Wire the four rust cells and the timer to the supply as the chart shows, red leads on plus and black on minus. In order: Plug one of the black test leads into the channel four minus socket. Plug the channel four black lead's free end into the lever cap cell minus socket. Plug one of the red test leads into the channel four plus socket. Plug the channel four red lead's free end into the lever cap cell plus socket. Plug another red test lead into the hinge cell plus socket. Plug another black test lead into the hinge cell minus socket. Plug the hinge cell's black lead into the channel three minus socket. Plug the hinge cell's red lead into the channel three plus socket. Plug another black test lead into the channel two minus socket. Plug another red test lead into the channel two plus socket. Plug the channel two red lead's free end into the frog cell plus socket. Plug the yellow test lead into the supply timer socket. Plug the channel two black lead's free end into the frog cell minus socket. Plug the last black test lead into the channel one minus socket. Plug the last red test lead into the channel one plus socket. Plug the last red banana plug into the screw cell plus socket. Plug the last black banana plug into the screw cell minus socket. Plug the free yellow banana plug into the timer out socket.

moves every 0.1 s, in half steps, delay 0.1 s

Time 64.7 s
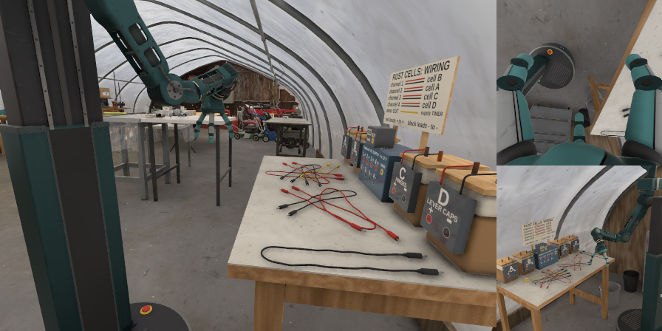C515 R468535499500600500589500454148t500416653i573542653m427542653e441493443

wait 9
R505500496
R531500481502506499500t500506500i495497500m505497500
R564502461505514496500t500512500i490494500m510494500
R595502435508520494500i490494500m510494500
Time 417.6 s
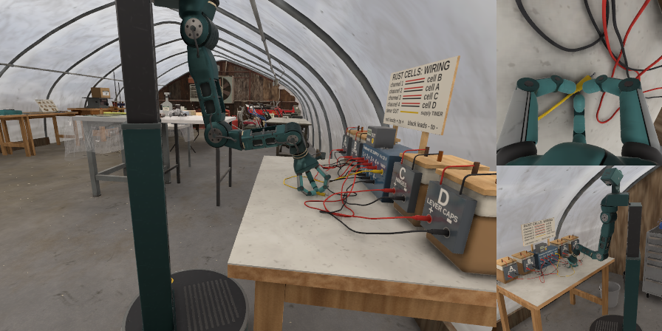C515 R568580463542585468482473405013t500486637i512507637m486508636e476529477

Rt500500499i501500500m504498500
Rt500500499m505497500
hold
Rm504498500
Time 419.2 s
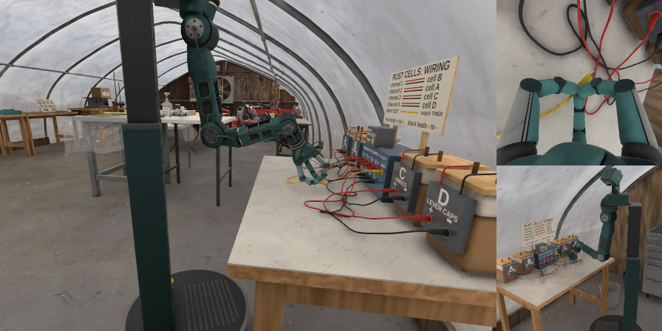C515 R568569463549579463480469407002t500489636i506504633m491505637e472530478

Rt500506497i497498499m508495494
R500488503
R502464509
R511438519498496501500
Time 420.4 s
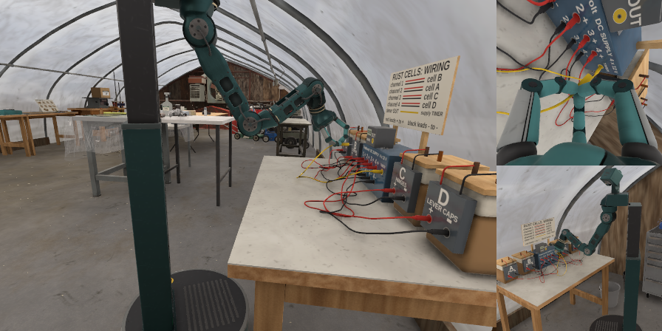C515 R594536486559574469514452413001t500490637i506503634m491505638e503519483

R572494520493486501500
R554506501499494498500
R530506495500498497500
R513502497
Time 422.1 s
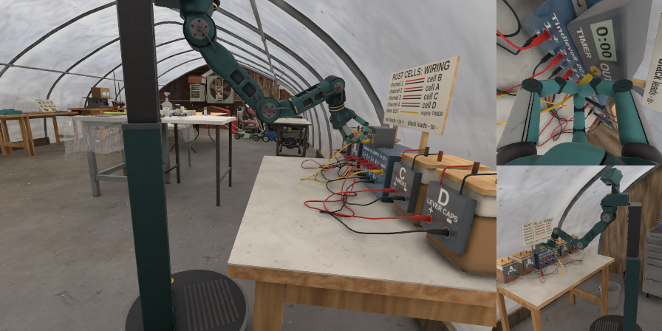C515 R613535490562573471522448417001t500490637i505503634m491505638e520507486

R516496497
R519496497t500508494i495497496m512493491
R520498496t500509493i494496495m513493490
R522498495i493496495
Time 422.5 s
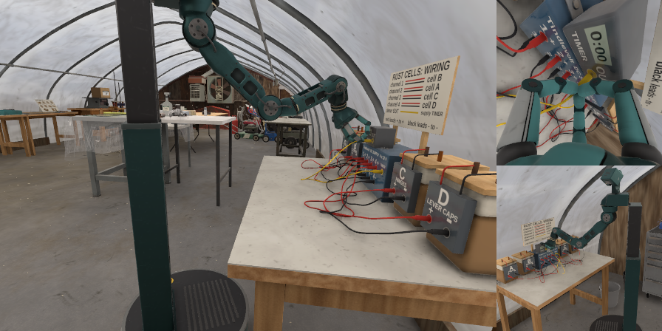C515 R615534489562573471522448417001t500490637i505503634m491505638e522505486

R525498495
R529498494
R527500495
hold
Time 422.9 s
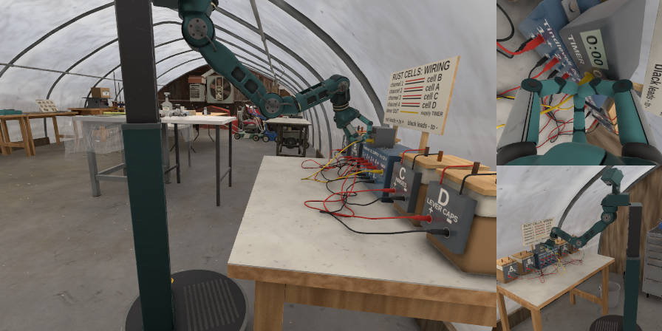C515 R617534489561573471522448417001t500489637i505503633m491505638e523503486

hold
R516500497
R507500496
R499500498
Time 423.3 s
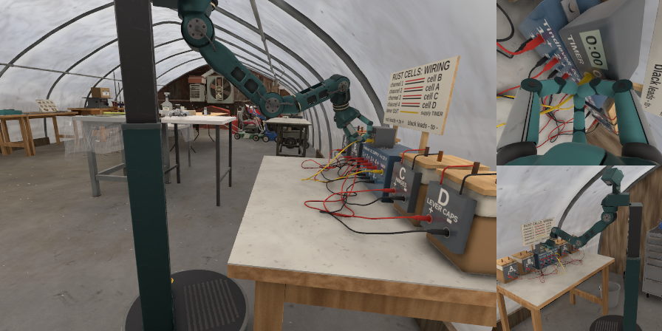C515 R617534489562573471522448417002t500489637i505503633m491505638e523503486

R492500499
R492500499
Rt500507495i496498497m510494492
Rt500508495i495497497m511494492
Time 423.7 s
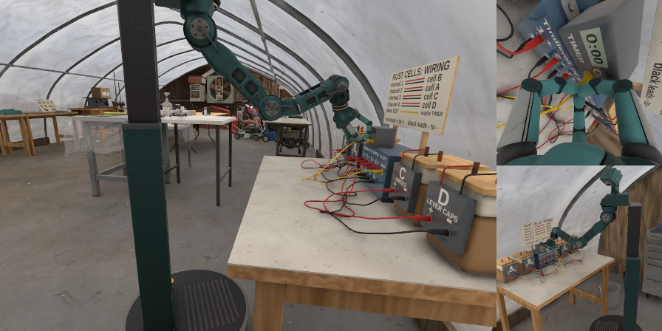C515 R616534489563572471522448417001t500489637i505503634m491505638e522505486

Rt500509494i494497496m512493490
R497498500500500500500i493496494m513492489
Rt500510493i493496494
hold
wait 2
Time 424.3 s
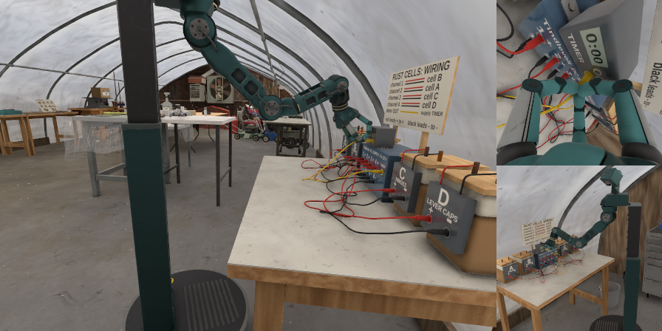C515 R616534489563572471522448417001t500490638i505503634m491505638e522505486

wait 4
Rt500507494i495497496m511494491
Rt500500497i503502499m502499495
Rt500492500i510506502m493504498
R498500501t500489501i512507503m491505499
Rt500490500i510506503m490506500
R500500500t500495499m494503500
Rt500499499m498501500
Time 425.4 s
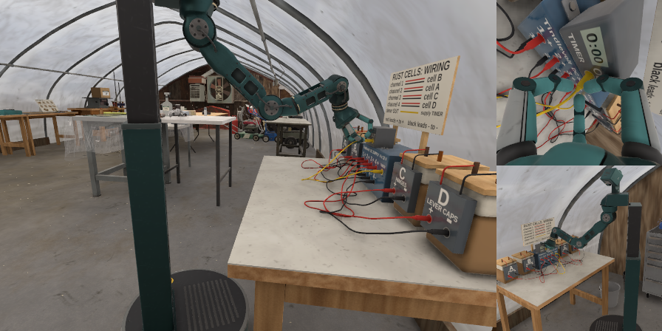C515 R616534489563572471522448417021t500480638i516509636m484509636e522505486

Ri502501500
R500484500500500494500
R497458500501500486500i503502501
R487430500504500473500t500495500i508505501m495503500
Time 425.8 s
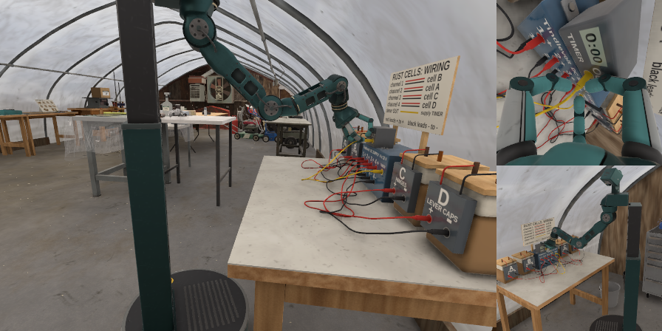C515 R616533489564571471521448417024t500479637i517510636m482510636e521506486

R476406499504500462500t500489500i511506500m490506500
R452404499507500462500t500486505i514508507m486508507
R420418502511498467500t500488508i510506508m488507508
R397448506515496477500
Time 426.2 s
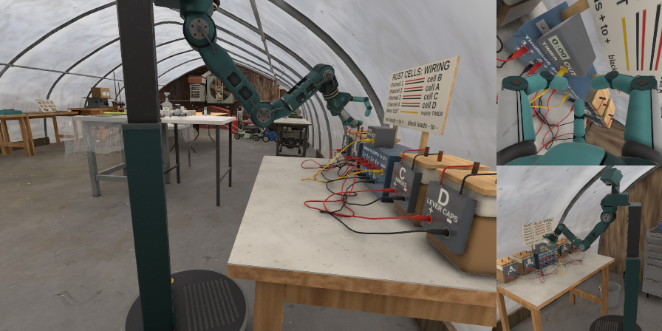C515 R610514489579555474508448415045t500469638i527516638m474515638e514512485

R384478509517494489500
R391516511515492505500t500497502
R407556514512492524500t500499500
R438584513510494536500
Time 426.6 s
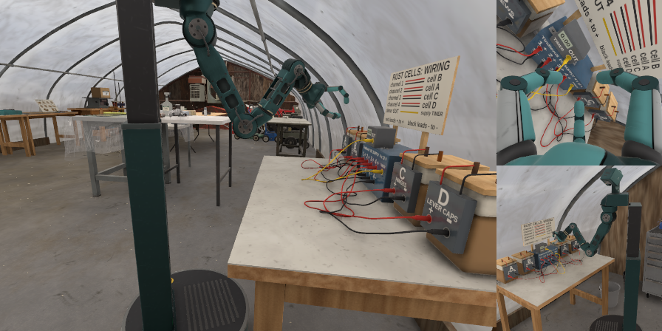C515 R587508492585550484508457410060t500462645i533519645m467519644e498523483

R475596511507496542500t500501499
R498586507504498536500
R505564503502498527500
R504538502500498516500
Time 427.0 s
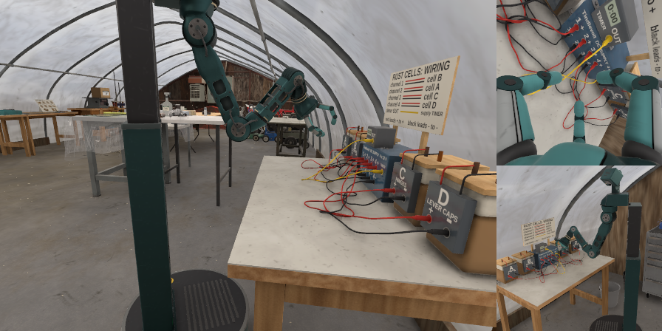C515 R579527494569572490521466408060t500462644i533519645m467519644e494524482

R501514502500500506500
R498502501500500503500
hold
hold
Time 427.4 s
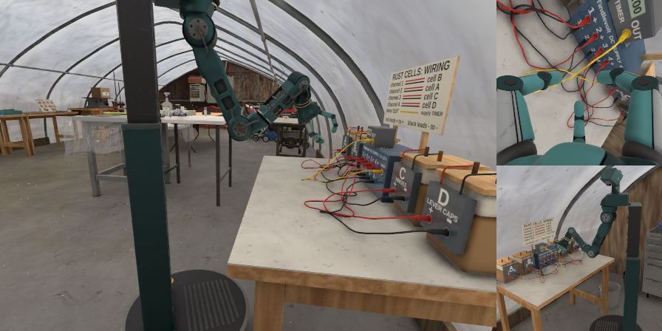C515 R579532494564577490524468409060t500462644i533519645m467519644e495524482

R502500499
hold
hold
hold
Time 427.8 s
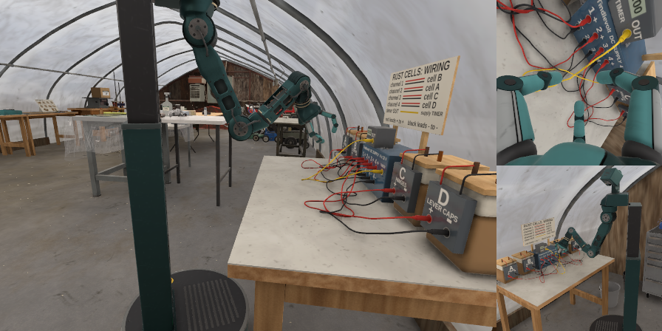C515 R579532494563577490525468409060t500462644i533519645m467519644e495524482

hold
hold
hold
hold
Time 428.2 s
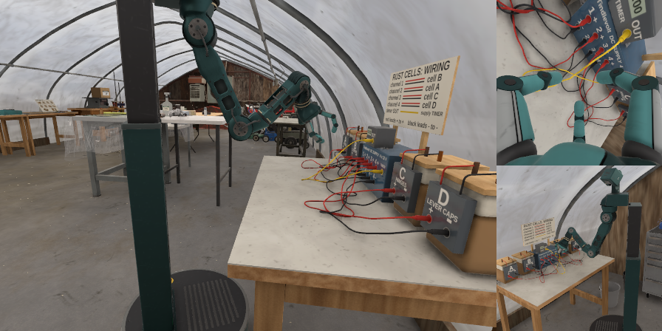C515 R579532494563577490525468409060t500462644i533519645m467519644e495524482

hold
hold
hold
hold
